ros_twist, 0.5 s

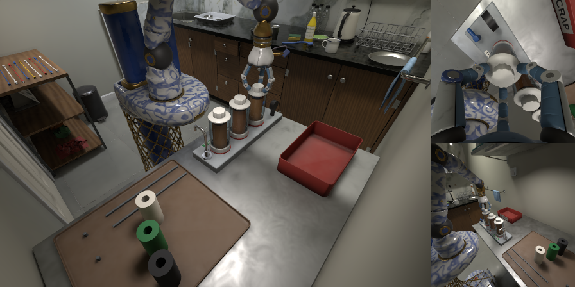R 412 191 202, 0 0 -100, 36 -93 0, 55, tips 0 -36 146, 30 18 146, -31 18 146. Base. Camera 818 -453 582, -53 52 -67, 73 69 -4

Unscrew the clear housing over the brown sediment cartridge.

twist: {linear: {x: 0.000, y: 0.001, z: -0.001}, angular: {x: 0.01, y: 0.02, z: -1.94}}
gripper: {position: 0.055}
thumb: {thumb_x: 0.000, thumb_y: 0.000, thumb_z: 0.000}
index: {index_x: 0.000, index_y: 0.000, index_z: 0.000}
middle: {middle_x: 0.000, middle_y: 0.000, middle_z: 0.000}
cmd_vel: {linear: {x: 0.000, y: 0.000}, angular: {z: 0.000}}
